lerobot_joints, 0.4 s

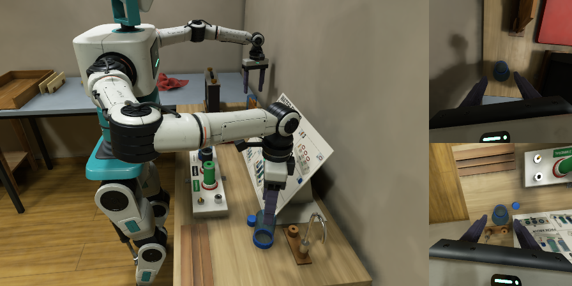R joints 93 72 -99 94 -89 84 -144, 448 -435 131, -1 0 -100, 24 97 0, 76. L joints 94 41 -107 47 -77 82 -71, 593 428 132, 0 0 -100, -97 -25 0, 76. Torso joints 393. Base. Camera 260 -941 648, 8 85 -52, 100 -9 0
{"right_j1.pos": 93.3, "right_j2.pos": 71.8, "right_j3.pos": -99.1, "right_j4.pos": 94.1, "right_j5.pos": -89.3, "right_j6.pos": 84.3, "right_j7.pos": -144.0, "right_grip.pos": 60, "left_j1.pos": 94.4, "left_j2.pos": 41.3, "left_j3.pos": -107.5, "left_j4.pos": 47.0, "left_j5.pos": -77.5, "left_j6.pos": 81.8, "left_j7.pos": -71.0, "left_grip.pos": 60, "t1.pos": 393.0, "forward.pos": 0.0, "left.pos": 0.0, "turn_left.pos": 0.0}

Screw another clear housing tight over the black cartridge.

{"right_j1.pos": 93.3, "right_j2.pos": 71.7, "right_j3.pos": -99.1, "right_j4.pos": 94.1, "right_j5.pos": -89.2, "right_j6.pos": 84.3, "right_j7.pos": -144.0, "right_grip.pos": 60, "left_j1.pos": 94.1, "left_j2.pos": 41.2, "left_j3.pos": -107.5, "left_j4.pos": 47.1, "left_j5.pos": -77.6, "left_j6.pos": 81.3, "left_j7.pos": -70.7, "left_grip.pos": 60, "t1.pos": 393.0, "forward.pos": 0.0, "left.pos": 0.0, "turn_left.pos": 0.0}
